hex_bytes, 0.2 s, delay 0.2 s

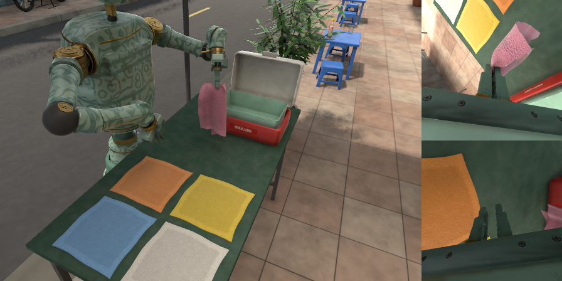R -200 707 979, 20 88 43, 37 -48 80, 15. L 38 523 1122, 3 82 -57, -3 57 82, 4. Base. Camera 854, 1 59 81, 100 -2 0

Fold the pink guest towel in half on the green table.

800800800800800800DD278C79678B7FB7426ECF93800800800
